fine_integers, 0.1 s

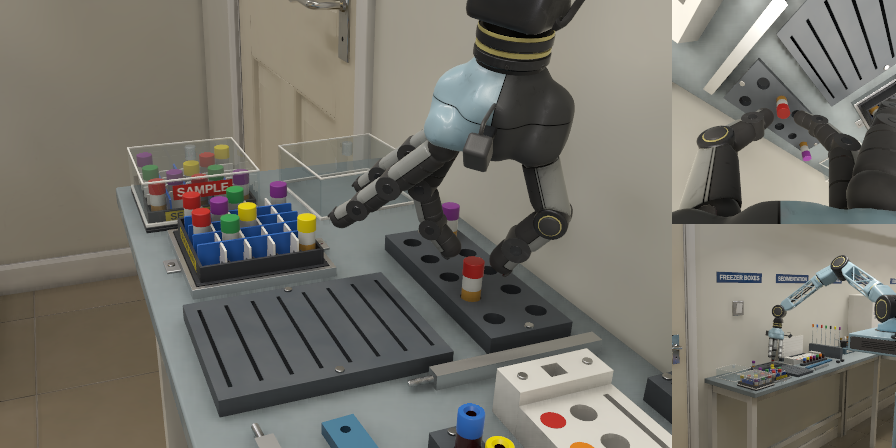R 807 -11 74, 3 16 -99, -68 73 10, 27, tips 0 -26 176, 30 122 159, 0 24 178, -30 125 157. Camera 439 -536 370, 36 84 -41, 92 -39 1
80667,-1140,7398,-11076,28374,2159,2700,0,-2629,17574,3034,12247,15902,0,2401,17782,-3034,12453,15710

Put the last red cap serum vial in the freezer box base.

80621,-1070,6280,-11096,28335,2088,2677,0,-2572,17562,3034,12564,15590,0,2366,17773,-3034,12404,15766
